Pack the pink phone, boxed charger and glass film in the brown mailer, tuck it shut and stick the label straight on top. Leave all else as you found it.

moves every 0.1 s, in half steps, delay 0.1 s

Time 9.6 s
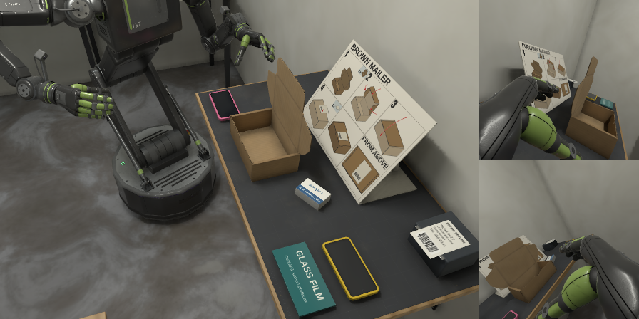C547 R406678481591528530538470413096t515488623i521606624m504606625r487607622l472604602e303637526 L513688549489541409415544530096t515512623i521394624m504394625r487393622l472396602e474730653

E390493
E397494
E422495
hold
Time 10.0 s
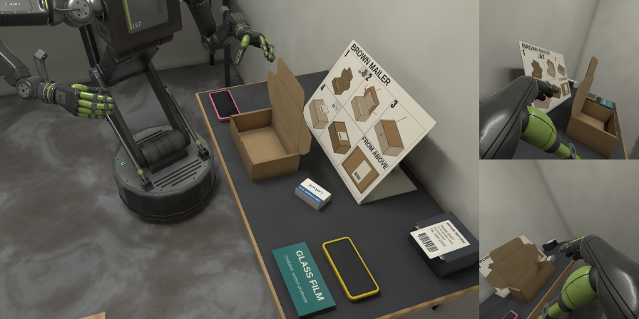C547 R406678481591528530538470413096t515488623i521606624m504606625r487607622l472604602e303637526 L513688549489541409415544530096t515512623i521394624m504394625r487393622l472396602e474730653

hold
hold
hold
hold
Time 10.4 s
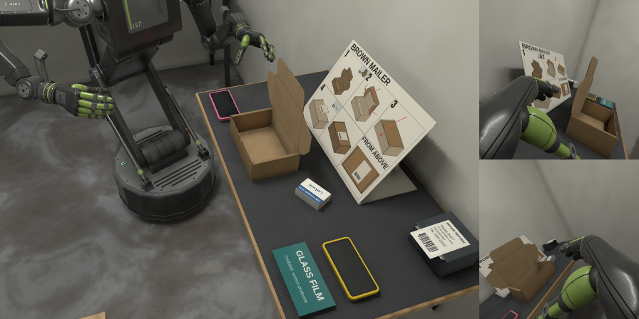C547 R406678481591528530538470413096t515488623i521606624m504606625r487607622l472604602e303637526 L513688549489541409415544530096t515512623i521394624m504394625r487393622l472396602e474730653

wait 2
R502494501 L502496501
R502482501e500482500 L502482501e500484500
R502466501e500466500 L502464501e500466500
R502454501e500456500 L502454501e501456498
R502452501e499456502 L502454501e502458497
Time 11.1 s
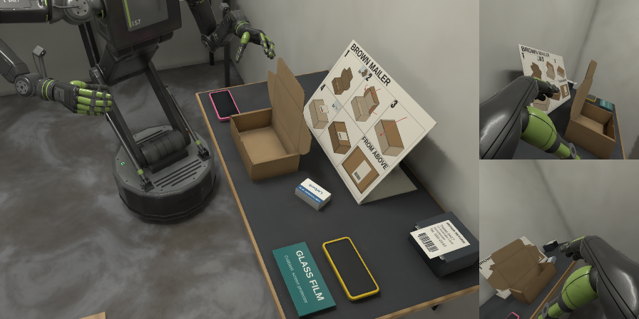C547 R406673481591528530538469413096t515488623i521606624m504606625r487607622l472604602e303630526 L513683549489541409415544530096t515512623i521394624m504394625r487393622l472396602e474724652

R502456501e500458500 L502458501e500458500
R502470501e500468496 L502470501e494462506
hold
hold
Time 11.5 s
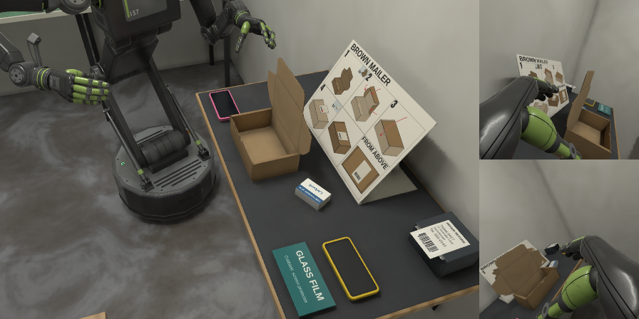C547 R406666481591528530538469413096t515488623i521606624m504606625r487607622l472604602e303624526 L513675549489541409415544530096t515512623i521394624m504394625r487393622l472396602e474717653

R502498501
hold
hold
hold
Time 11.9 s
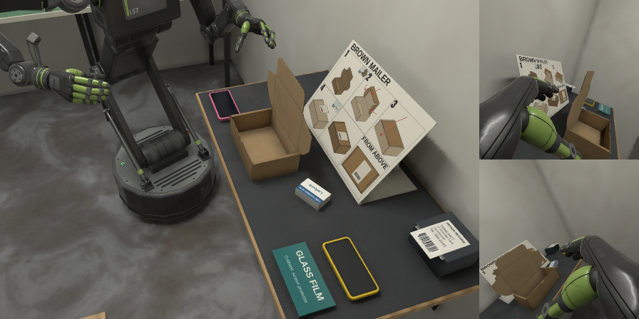C547 R406666481591528530538470413096t515488623i521606624m504606625r487607622l472604602e303624526 L513676549489541409415544530096t515512623i521394624m504394625r487393622l472396602e474717653

B501497503
B502492507
B503487512
B504482517
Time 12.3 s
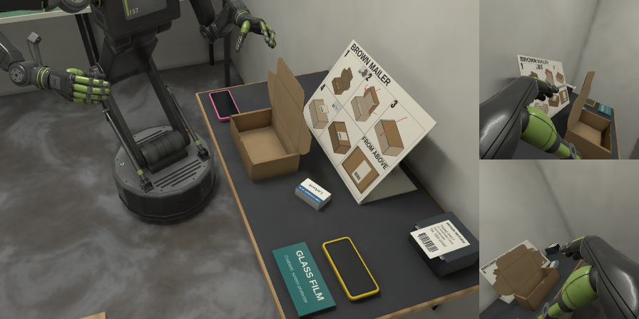C547 R407665479591528531539469413096t515488623i521606624m504606625r487607622l472604602e303624522 L513676549490540409415544529096t515512623i521394624m504394625r487393622l472396602e471717652

R499500497 B505477522
B507473526
B508469530
B509464534
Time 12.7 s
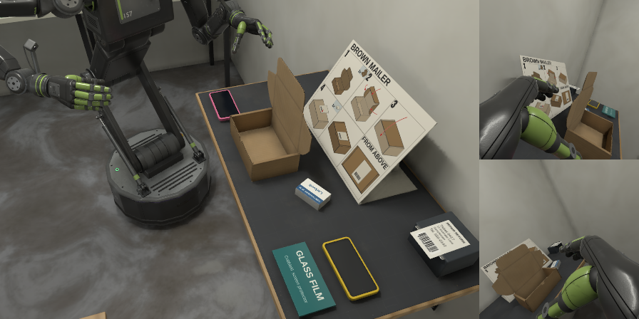C547 R409665471589528537545469416096t515488623i521606624m504606625r487607622l472604602e302624505 L510676548496540409413544523096t515512623i521394624m504394625r487393622l472396602e460717647

B510460538
B512456541
B513453545
B514450548
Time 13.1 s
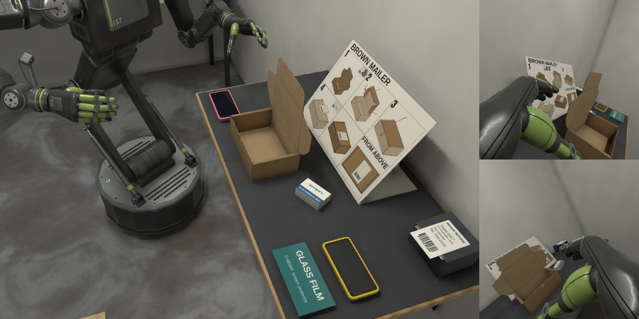C547 R413665460584528546553469421096t515488623i521606624m504606625r487607622l472604602e303624486 L506676546505540409411544514096t515512623i521394624m504394625r487393622l472396602e449717641

B515447551
B515443554
B516441557
B517439559
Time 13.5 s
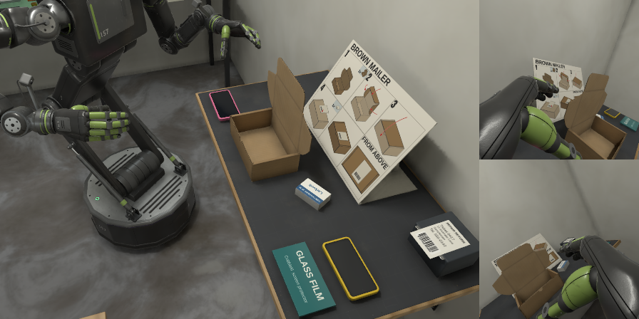C547 R423666441575528560566469431096t515488623i521606624m504606625r487607622l472604602e312624443 L500676542521541411410544499096t515512623i521394624m504394625r487393622l472396602e424717624

B518437560
B518435562
B519434563
B519434564
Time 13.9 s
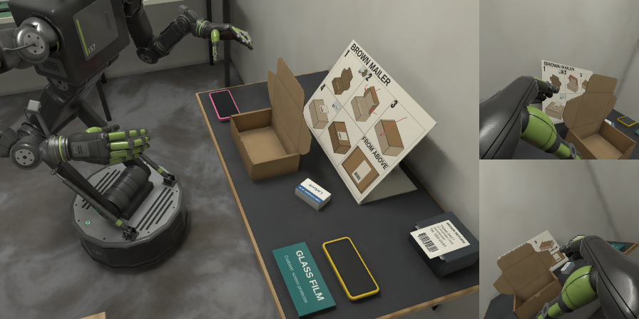C547 R437666424563528572577469444096t515488623i521606624m504606625r487607622l472604602e328624405 L494675537537541416412544482096t515512623i521394624m504394625r487393622l472396602e405717603

B519434564
B519433564
B519433564
B519434563
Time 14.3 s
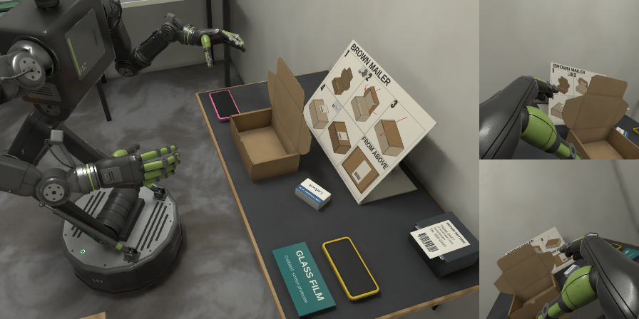C547 R455666409548528583587469460096t515488623i521606624m504606625r487607622l472604602e352624370 L489675531552540425417544466096t515512623i521394624m504394625r487393622l472396602e389717579

B519435562
B518436561
B518438560
B517440558
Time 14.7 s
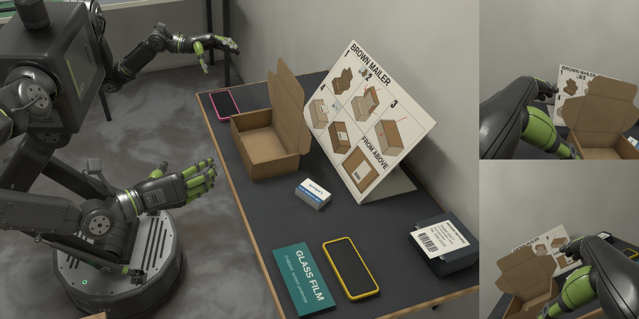C547 R475666398532528591592470477096t515488623i521606624m504606625r487607622l472604602e381624340 L486675524565541436425544451096t515512623i521394624m504394625r487393622l472396602e379717553

B516442555
B515445552
B514448550
B513451547
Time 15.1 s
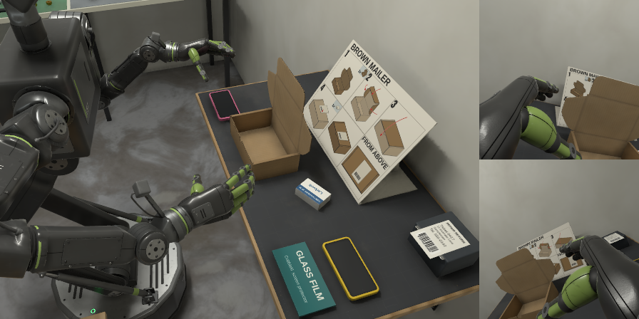C547 R494666391517528595595470492096t515488623i521606624m504606625r487607622l472604602e409624319 L484675517575541447434544439096t515512623i521394624m504394625r487393622l472396602e374717529

B512455544
B511458540
B510462536
B509466532
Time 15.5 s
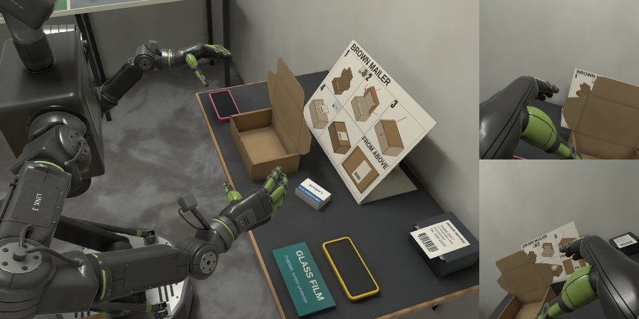C547 R508666389506528596595470503096t515488623i521606624m504606625r487607622l472604602e428624309 L484676513580541456441544432096t515512623i521394624m504394625r487393622l472396602e372717515

B508471528
B506475523
B505480519
B503485515
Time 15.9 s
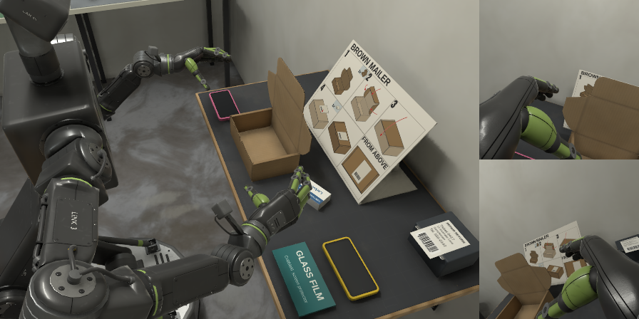C547 R520666388497528596595470512096t515488623i521606624m504606625r487607622l472604602e449624301 L484676509584541464447544427096t515512623i521394624m504394625r487393622l472396602e373717500

B502490510
B501494505
hold
hold
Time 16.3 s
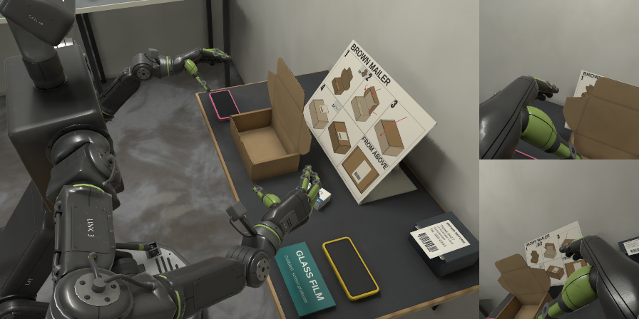C547 R523666388494528596594470515096t515488623i521606624m504606625r487607622l472604602e453624299 L484676508585541466449544426096t515512623i521394624m504394625r487393622l472396602e373717497

hold
hold
R502498501501500502500
R503494503505502505500
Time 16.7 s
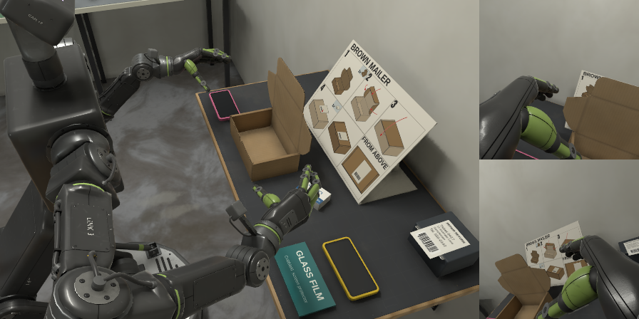C547 R523666388494528596594470514096t515488623i521606624m504606625r487607622l472604602e453624299 L484676508585541466449544426096t515512623i521394624m504394625r487393622l472396602e373717496

R506490508509504506500
R508486510512504509500
R511482511515504514500
R516478510520506518500e512506503
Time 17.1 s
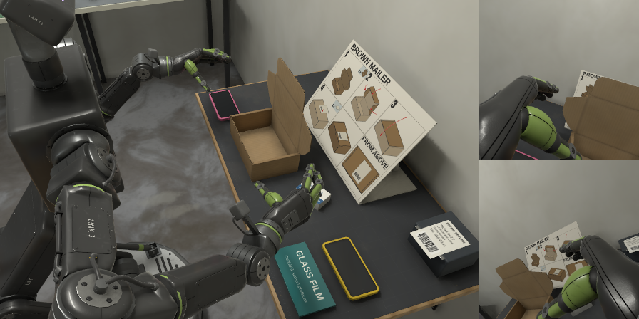C547 R524663389495521598596475510096t515488623i521606624m504606625r487607622l472604602e454626299 L484676508585541466449544426096t515512623i521394624m504394625r487393622l472396602e373717496

R518478511523508521500
R520476511527508524500
R522472512530508527500
R524472511533508532500e512514501
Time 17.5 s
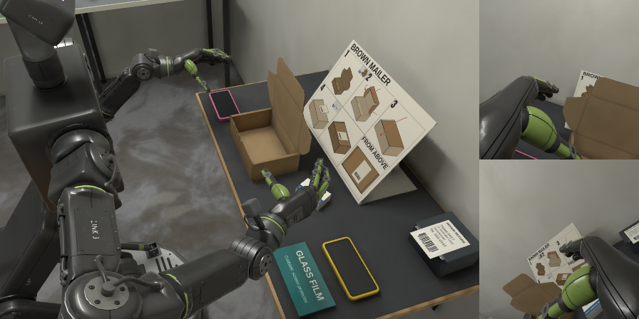C547 R528659391498505600599488503096t515488623i521606624m504606625r487607622l472604602e455627299 L484676508585541466449544426096t515512623i521394624m504394625r487393622l472396602e373717496

R527474509536508534500e514514502
R527476507539508539500e512518501
R530476506543508542500e514522504
R530476506546508545500e514524504
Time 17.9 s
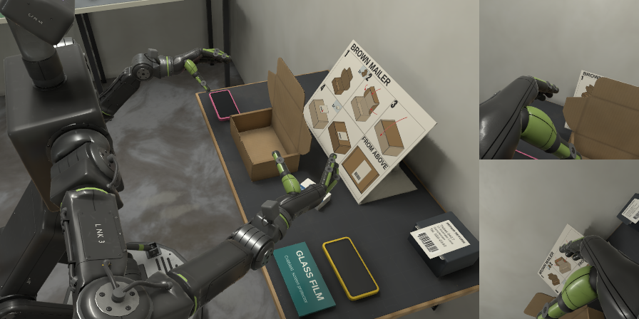C547 R534652392506479597599514497096t515488623i521606624m504606625r487607622l472604602e458631300 L484676508585541466449544426096t515512623i521394624m504394625r487393622l472396602e373717496

R530482506549506548500e515526504
R530484506551506551500
R528492503554504554500
R526494505557502557500
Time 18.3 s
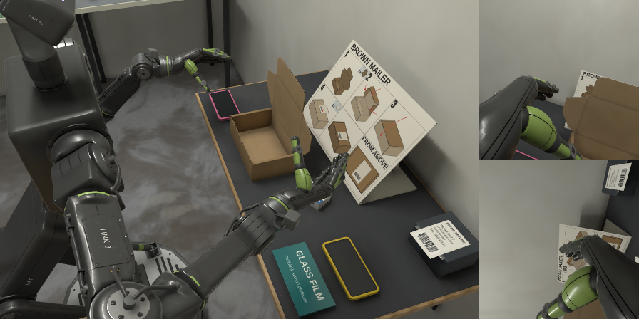C547 R543647392527448581585552505096t515488623i521606624m504606625r487607622l472604602e462639301 L484676508585541466449544426096t515512623i521394624m504394625r487393622l472396602e373718496

R523500506559500557500
R521506508561498560500
R518510511562496562500
R513512514564496564500
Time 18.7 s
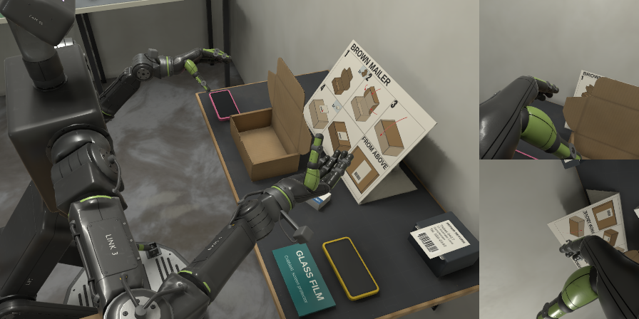C547 R549648392554435554556575535096t515488623i521606624m504606625r487607622l472604602e465645302 L484676508585541466449544426096t515512623i521394624m504394625r487393622l472396602e373718496

R508514517564494564500e508536508
R501510519564492563500e505538505
R500502516563494560500e505530505
R499482512558496555500e507512506
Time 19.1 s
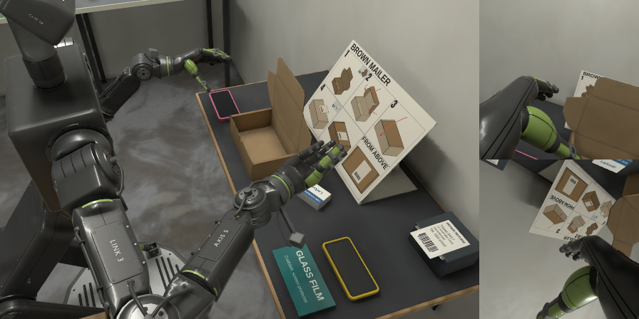C547 R551651395578445530523570568096t515488623i521606624m504606625r487607622l472604602e466651303 L484676508585541466449544426096t515512623i521394624m504394625r487393622l472396602e373717496

R498466506553498549500e503504503
R496456501550498544500e500498500
R494456498547500541500
R495464495544504545500
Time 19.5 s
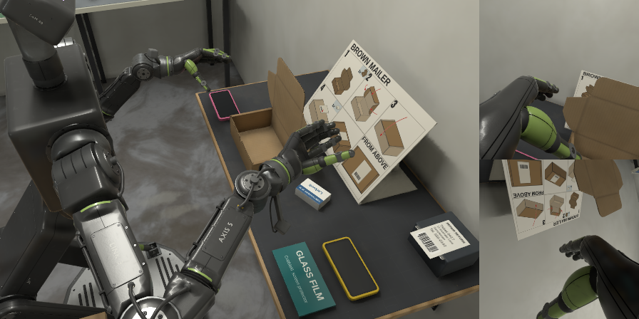C547 R552646395594470514500540591096t515488623i521606624m504606625r487607622l472604602e467653304 L484676508585541466449544426096t515512623i521394624m504394625r487393622l472396602e373717496

R498484491544506551500e501492498
R501510488544508559500e503504503
R502534486545512566500e503510503
R495548488543514571500e500510500
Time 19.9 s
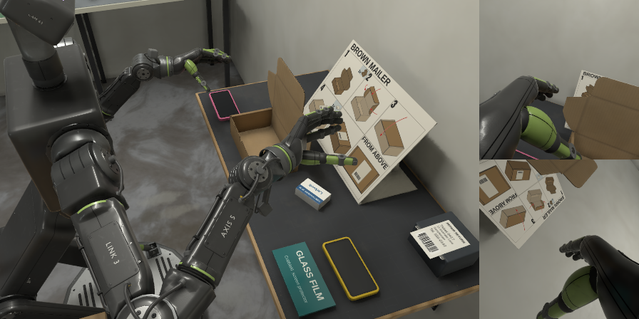C547 R552644393600505504496507600096t515488623i521606624m504606625r487607622l472604602e467651304 L484676508585541466449544426096t515512623i521394624m504394625r487393622l472396602e373718496

R487558493540514575500e500510500
R480558499538512574500e505512505
R472552503537510572500e505514505
R463544507533510569500e501512502
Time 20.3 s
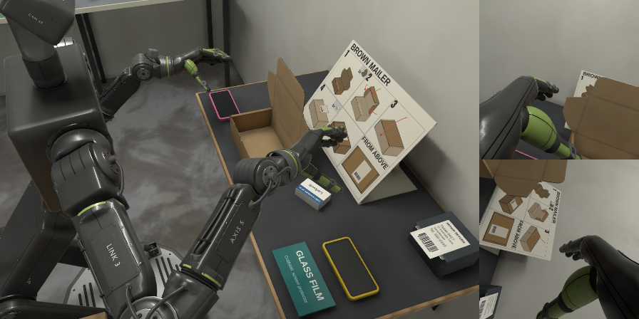C547 R549658391584555503511477597096t515488623i521606624m504606625r487607622l472604602e468653304 L484676508585541466449544426096t515512623i521394624m504394625r487393622l472396602e373717496

R456536511530508566500e501510502
R453528514529506563500e501510502
R450522516527504561500e501510502
R451514514524502558500e501510502
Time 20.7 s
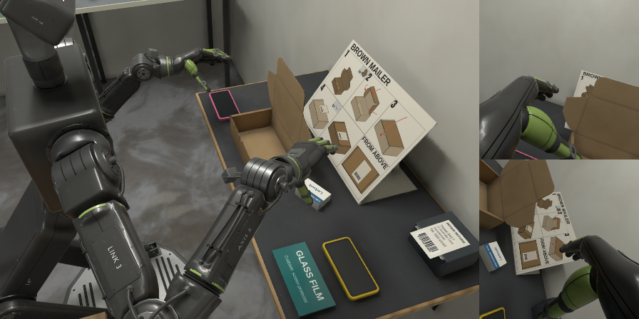C547 R539668393548586516532466589096t515488623i521606624m504606625r487607622l472604602e468655305 L484676508585541466449544426096t515512623i521394624m504394625r487393622l472396602e373717496

R453510514522502556500e503514505
R455508515522502556500e501520504
R460512512522504556500e500524506
R466518512523506560500e503532511
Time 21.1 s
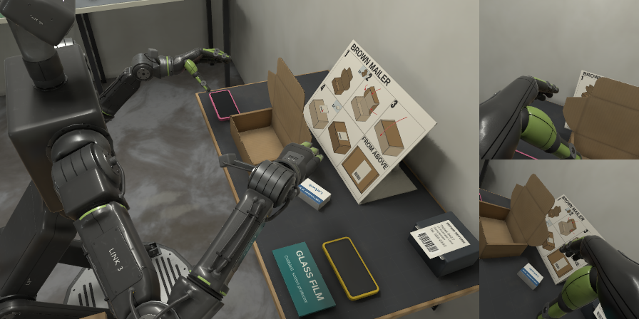C547 R527671397510594532548468582096t515488623i521606624m504606625r487607622l472604602e468658306 L484676508585541466449544426096t515512623i521394624m504394625r487393622l472396602e373717496

R477524508522510558500e501542513
R486528507518510550500e500542515
R493526504514510539500e497536512
R497522503511508530500e496530509
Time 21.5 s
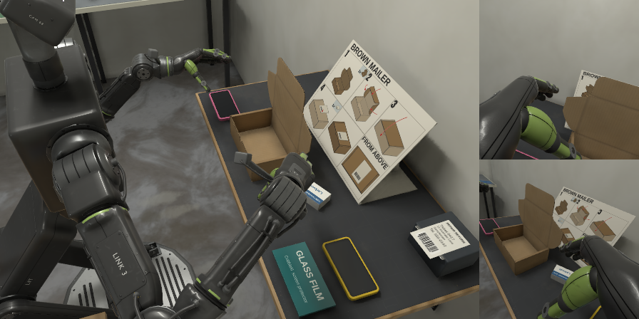C547 R521676399475585547564479574096t515488623i521606624m504606625r487607622l472604602e468666308 L484676508585541466449544426096t515512623i521394624m504394625r487393622l472396602e373718497

R498518501506506522500e496524507
R498512501504504516500e497516505
R498506501502504509500
hold
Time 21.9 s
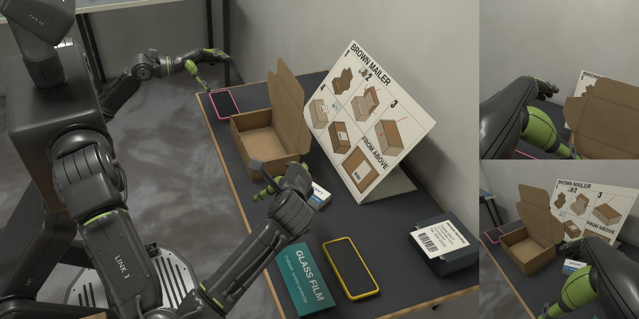C547 R520680399462576553571487569096t515488623i521606624m504606625r487607622l472604602e468672310 L484676508585541466449544426096t515512623i521394624m504394625r487393622l472396602e373718497

R499500502500500500500
hold
hold
hold
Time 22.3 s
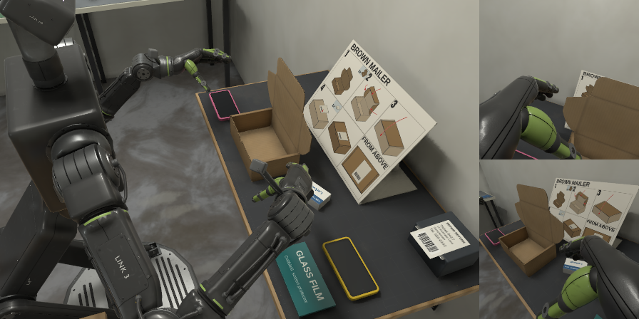C547 R520680399462575554572488568096t515488623i521606624m504606625r487607622l472604602e467672310 L484676508585541466449544426096t515512623i521394624m504394625r487393622l472396602e373717496

hold
R498496501
hold
R498496501
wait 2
R525522521t500504501i500496501m500495500r500495500l500497502 L501512511507504512500t500497501i500503501m500504500r500504500l500503501
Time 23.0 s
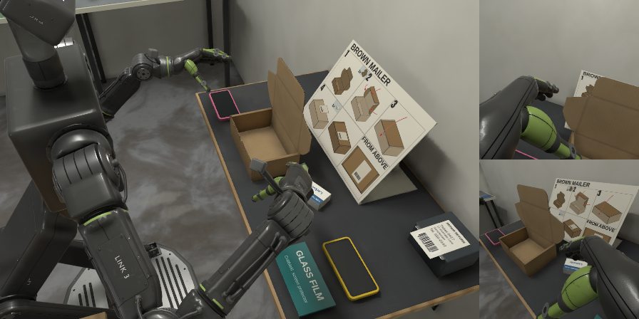C547 R520680399462575554572488568096t515488623i521606624m504606625r487607622l472604602e467672310 L484676508585541466449544426096t515512623i521394624m504394625r487393622l472396602e373717496

R552544539t500512501i500488501m500488500r500488500l500491505 L503526521517510523500t500490503i500505502m500503501
R566554548t500511501i500488501m500488500r500488500 L505534528519512528500t500497501i500503501m500503500l500502501
R566554548t500506500i500495500m500495500r500495500l500497502 L505534528519510530500t500487503i500507502m500505500
R562554546500502500500r500497500l501497501 L504532524519510530500t500503499i500499499m500501499l501502501
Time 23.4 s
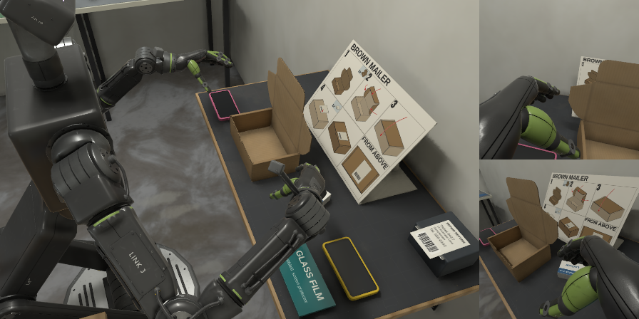C547 R530689407461575554572488569080t515499624i521594626m504595625r488595622l472596607e474678318 L484682512575558466438542434093t515506625i521399626m504397626r488397622l472398603e372713507

R561554543t500510501i500496500m500497500r500498500 L502532523519510528500l500501501
R563554544t500502500i500498500m500497500 L503532521519512528500m500498500
R563554544t500511501i500496501 L503532521519512528500
R563554544t500497500i500501500l499503499 L504532524519510528500l500499500
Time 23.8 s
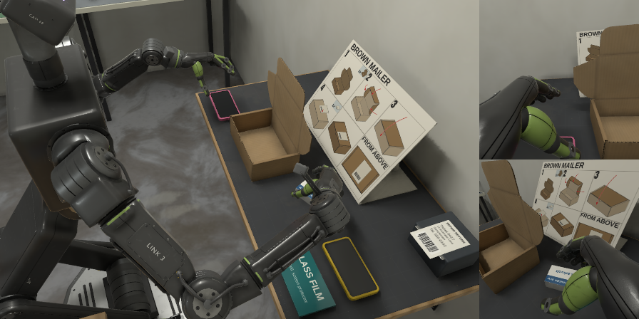C547 R544701417461575554572488569073t515504625i521592626m504593625r488593622l473591608e483685333 L485690517557576471424536445093t515508624i521402627m504398625r488397622l472399604e374705521

R558550540 L505532522519510530500
R535530526500500500500 L503532519517510529500
L503532521519510528500
R499498498 L503532519519512528500
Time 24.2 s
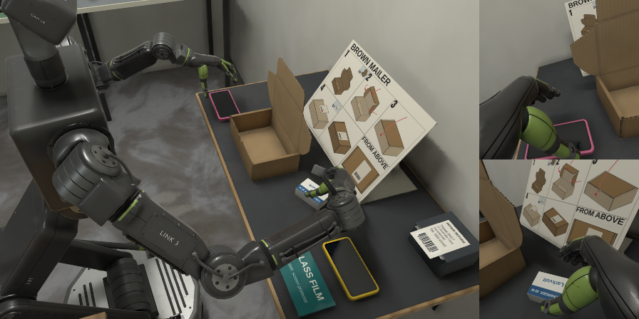C547 R554710424460575554572489569075t515502625i521592626m504593625r488593622l472594607e490687347 L486698522537590478414525456094t515509624i521402627m504398625r487397622l472400605e378698530

L503530519519512528500
L505532520519510528500
L505534520519510528500
L505534520519510528500
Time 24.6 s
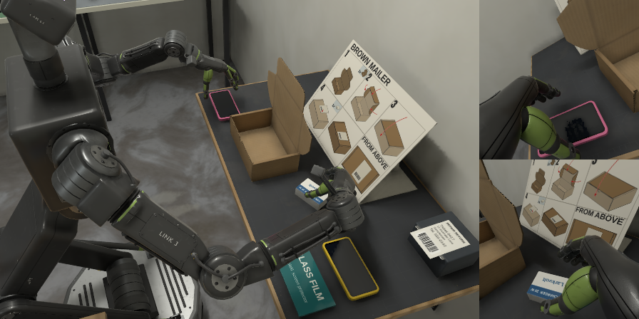C547 R554710423461575554572488569076t515502625i521592626m504593625r488593622l472594607e490687347 L486706527516598490407511466094t515509624i521402627m504398625r487397622l472400605e385693535

L504530518518510525500
L501518511510506515500
hold
hold
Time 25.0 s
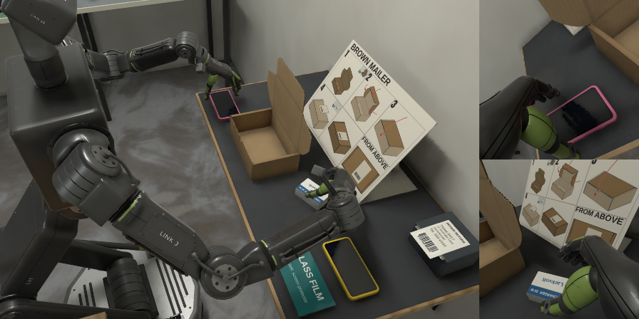C547 R554710423461575554572488569076t515502625i521592626m504593625r488593622l472594607e490687347 L487712531500600500404500471094t515509624i521402627m504398625r487397622l472400605e392690537

R498498499
hold
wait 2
R499498498 L499498498
hold
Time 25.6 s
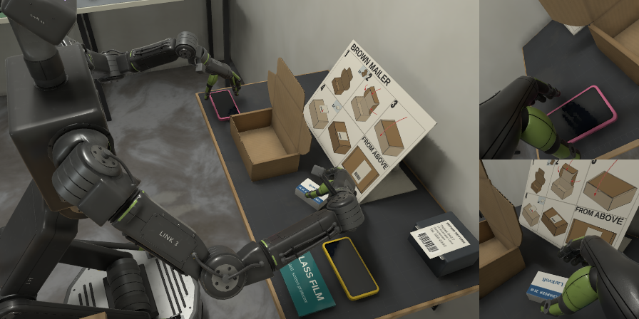C547 R554710423461575554572488569076t515502625i521592626m504593625r488593622l472594607e490687347 L487712531500600500404500471094t515509624i521402627m504398625r487397622l472400605e392690537

hold
hold
L503526503502502501500
L508552508
L505552505
